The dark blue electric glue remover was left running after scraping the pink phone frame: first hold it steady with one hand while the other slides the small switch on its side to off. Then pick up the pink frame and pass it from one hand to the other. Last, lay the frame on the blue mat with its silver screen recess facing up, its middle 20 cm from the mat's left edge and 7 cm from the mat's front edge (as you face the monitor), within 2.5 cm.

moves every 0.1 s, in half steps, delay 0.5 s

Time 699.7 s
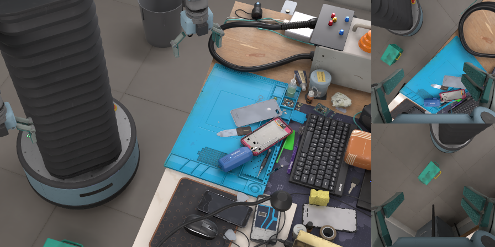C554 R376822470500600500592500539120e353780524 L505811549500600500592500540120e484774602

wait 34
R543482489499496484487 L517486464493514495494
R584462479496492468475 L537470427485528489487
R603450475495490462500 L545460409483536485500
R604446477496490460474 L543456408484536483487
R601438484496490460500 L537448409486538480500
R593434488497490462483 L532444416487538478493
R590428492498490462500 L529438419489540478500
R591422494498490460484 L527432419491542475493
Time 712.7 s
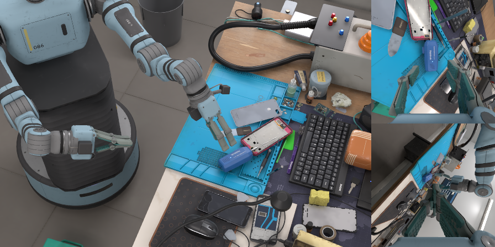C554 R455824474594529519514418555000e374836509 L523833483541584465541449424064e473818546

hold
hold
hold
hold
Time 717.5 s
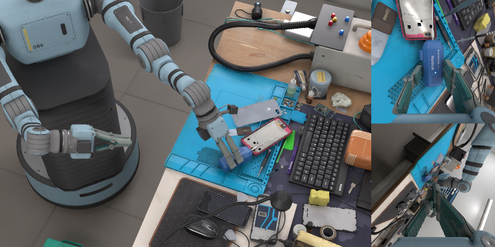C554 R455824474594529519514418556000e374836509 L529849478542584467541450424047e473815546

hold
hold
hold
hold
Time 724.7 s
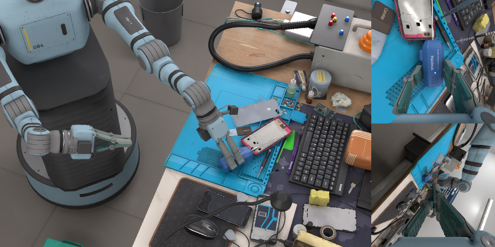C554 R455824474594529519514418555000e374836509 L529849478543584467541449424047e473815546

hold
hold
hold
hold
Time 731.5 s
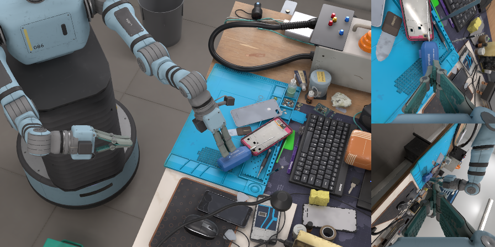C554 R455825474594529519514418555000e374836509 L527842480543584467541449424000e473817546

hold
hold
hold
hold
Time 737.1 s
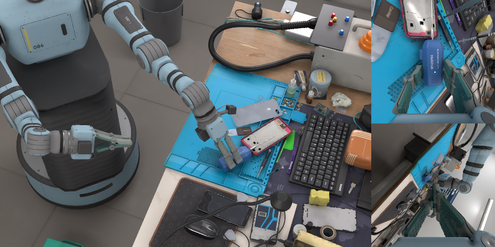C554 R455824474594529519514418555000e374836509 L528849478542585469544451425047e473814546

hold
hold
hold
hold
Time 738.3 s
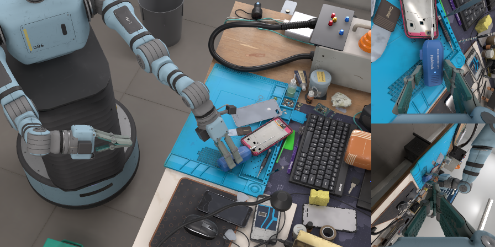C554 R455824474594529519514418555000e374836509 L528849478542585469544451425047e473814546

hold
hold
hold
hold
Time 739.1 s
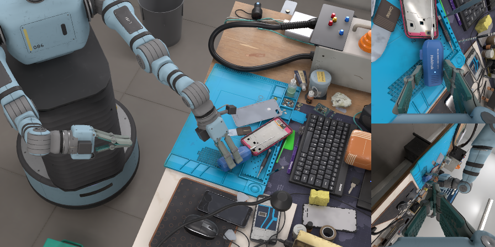C554 R455824474594529519514418555000e374836509 L528849478542585469544451425047e473814546

hold
hold
hold
hold
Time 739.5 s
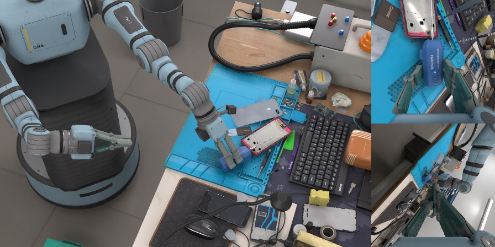C554 R455824474594529519514418555000e374836509 L528849478542585469544451425047e473814546

hold
hold
hold
hold
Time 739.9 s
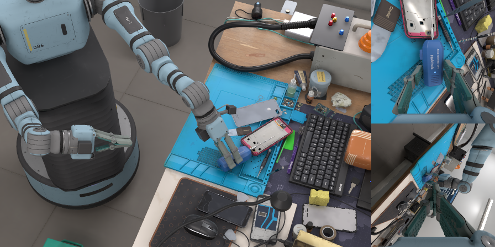C554 R455824474594529519514418555000e374836509 L528849478542585469544451425047e473814546

hold
hold
L496498503
L489492508502500502500
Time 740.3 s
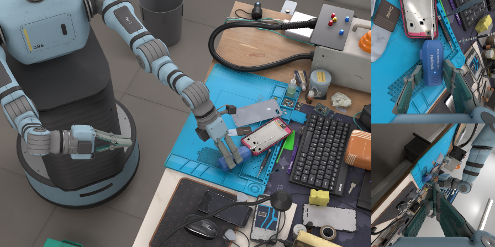C554 R455824474594529519514418555000e374836509 L528849478542585469544451425047e473814546

L477488517510500508500
L465490527515500515500
L459492531520500516500
L459496531520500518500
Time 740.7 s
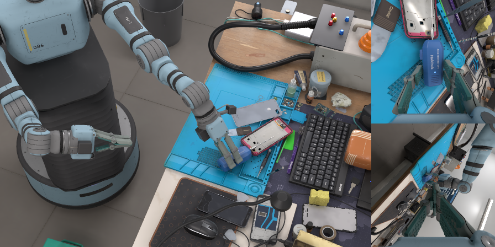C554 R455824474594529519514418555000e374836509 L528849478542585469544451425047e473815546

L465504527520500516500
L472506522515500513500
L482504514510500508500
hold
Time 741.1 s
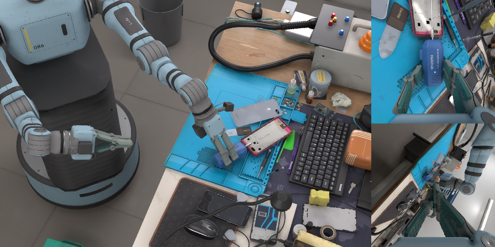C554 R455825474594529519514418555000e374836509 L523848482537590475547459422047e472814545

hold
hold
hold
hold
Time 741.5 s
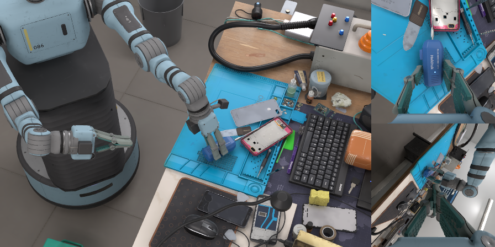C554 R455825474594529519514418555000e374836509 L517849487527595486551474418047e471810545

hold
hold
hold
hold
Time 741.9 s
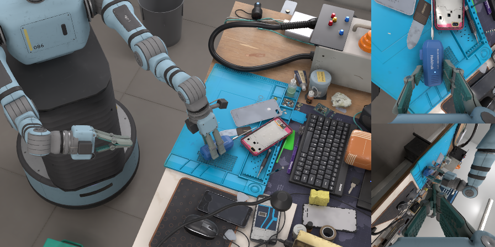C554 R455825474594529519514418555000e374836509 L516849488526596487551475418047e471810545

hold
hold
hold
hold
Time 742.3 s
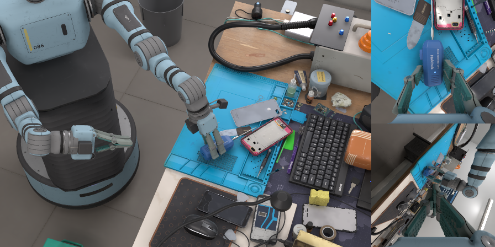C554 R455825474594529519514418555000e374836509 L516849488526596487551475418047e471810545

hold
hold
hold
hold
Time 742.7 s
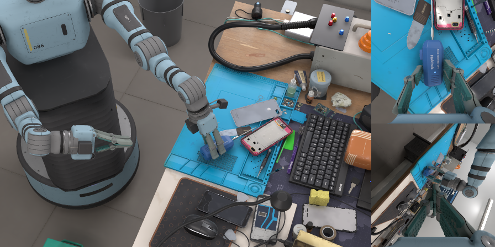C554 R455825474594529519514418555000e374836509 L516849488526596487551475418047e471810545

hold
hold
hold
hold
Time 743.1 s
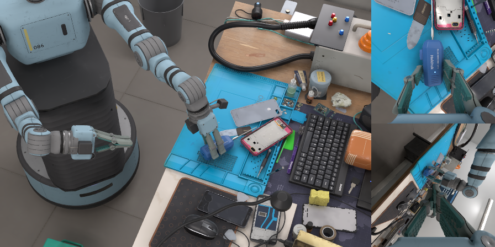C554 R455825474594529519514418555000e374836509 L516849488526596487551475418047e471810545

hold
hold
hold
hold
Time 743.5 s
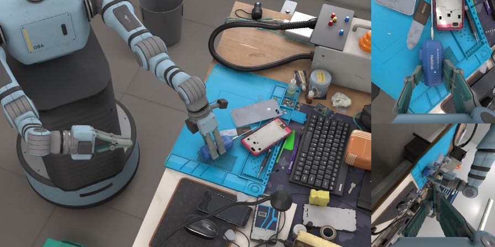C554 R455825474594529519514418555000e374836509 L516849488526596487551475418047e471810545

hold
hold
hold
hold
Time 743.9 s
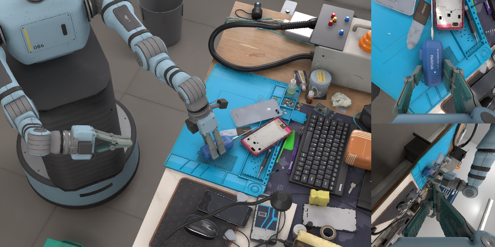C554 R455825474594529519514418555000e374836509 L516849488526596487551475418047e471810545

hold
hold
hold
hold
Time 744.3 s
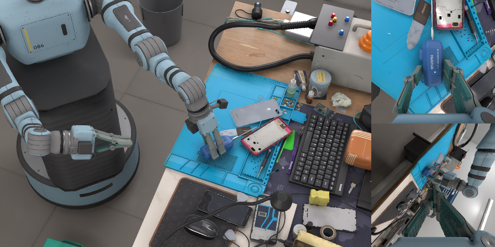C554 R455825474594529519514418555000e374836509 L516849488526596487551475418047e471810545

hold
hold
L500500500500500500511
hold
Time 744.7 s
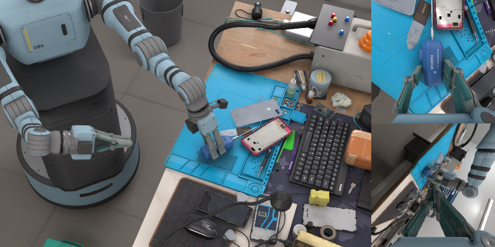C554 R455825474594529519514418555000e374836509 L516849488526596487551475418047e471810545

hold
hold
hold
L504506499493498495500
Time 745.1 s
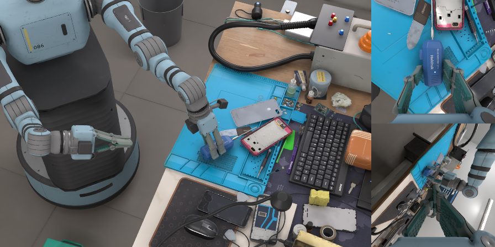C554 R455825474594529519514418555000e374836509 L516849488526596487551475418047e471809545

L504514501488498492500
L503514504491498494500
L500508502
hold
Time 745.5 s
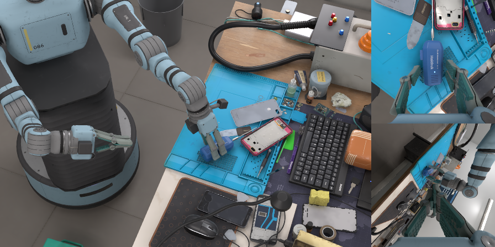C554 R455825474594529519514418555000e374836509 L516849487526596487551475418058e471809545

hold
hold
L500502500500500500460
L500502500500500500460
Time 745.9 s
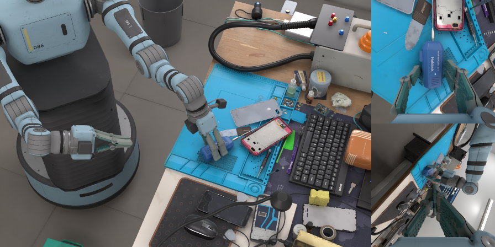C554 R455825474594529519514418555000e374836509 L517850488530594482551468420058e471821546

L500502500500500500460
L500502498500500500490
L500502498500500500490
L502502498500500500490
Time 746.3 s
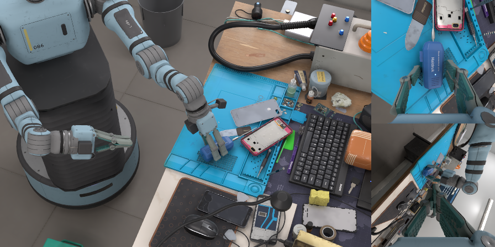C554 R455825474594529519514418555000e374836509 L517850488530594482551468420058e471820546

hold
hold
hold
hold
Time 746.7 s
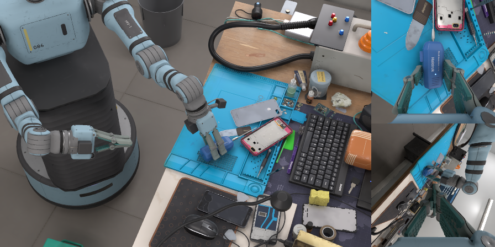C554 R455824474594529519514418555000e374836509 L517850488530594482551468420048e471820546

hold
hold
hold
hold
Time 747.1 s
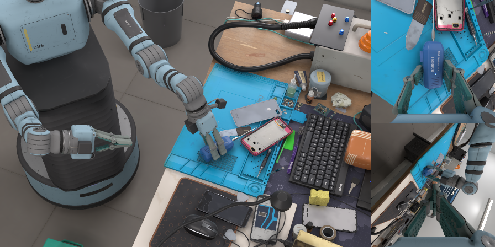C554 R455824474594529519514418555000e374836509 L517850488530594482551469420048e471820545

hold
hold
hold
L500502500
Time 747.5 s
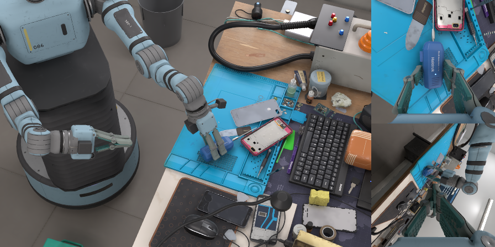C554 R455824474594529519514418555000e374836509 L517850488530594482551469420048e471820545

hold
hold
hold
hold
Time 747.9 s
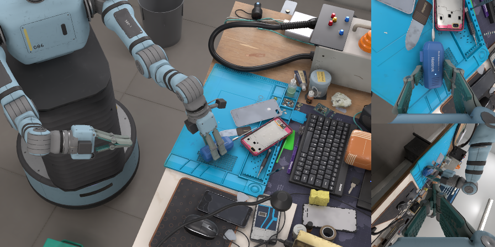C554 R455824474594529519514418555000e374836509 L517850488530594482551469420048e471820545

hold
hold
hold
hold
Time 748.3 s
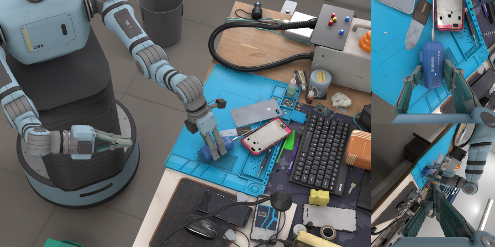C554 R455824474594529519514418555000e374836509 L517850488530594482551468420048e471820545

hold
hold
hold
hold
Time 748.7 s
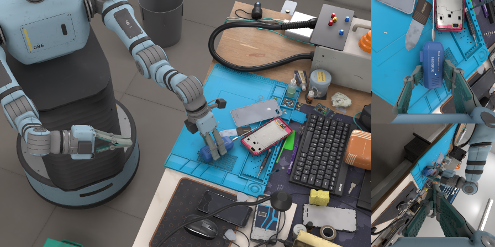C554 R455824474594529519514418555000e374836509 L517850488530594482551468420048e471820546

hold
hold
hold
hold
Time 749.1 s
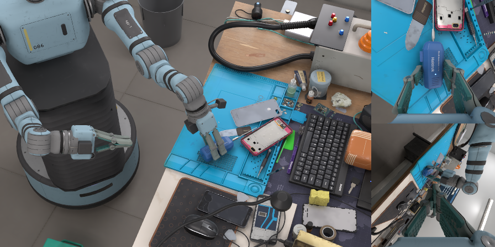C554 R455824474594529519514418555000e374836509 L517850488530594482551468420048e471820546

hold
hold
hold
hold
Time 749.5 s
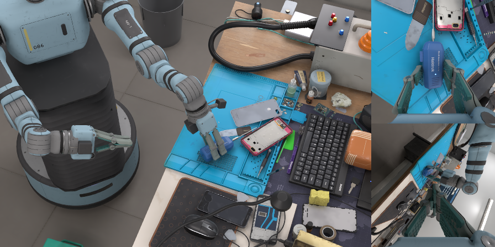C554 R455824474594529519514418555000e374836509 L517850488530594482551468420048e471820546

hold
hold
hold
hold
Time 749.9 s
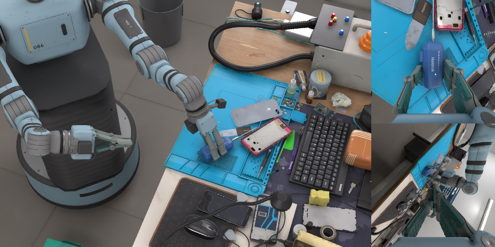C554 R455824474594529519514418555000e374836509 L517850488530594482551468420048e471820546

hold
hold
hold
hold
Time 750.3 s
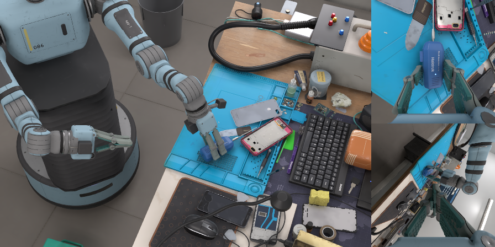C554 R455824474594529519514418555000e374836509 L517850488530594482551468420048e471820546

hold
hold
hold
hold
